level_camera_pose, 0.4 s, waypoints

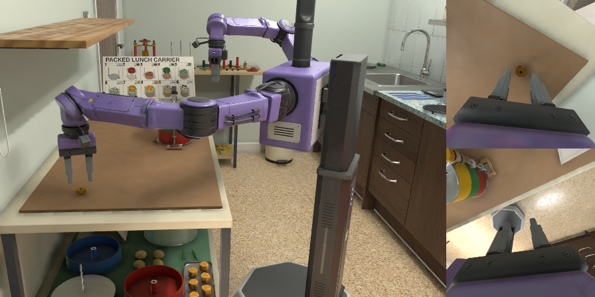R -24 305 1746, -1 100 0, 13 1 99, 39. L -385 475 1093, 0 100 0, -94 0 -35, 42. Base. Camera 536, 1 33 94, 100 -2 0
R494576687499600500513501599039 L404619523500600500406500465042 B500500500

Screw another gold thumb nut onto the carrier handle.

R494576686 L403627523
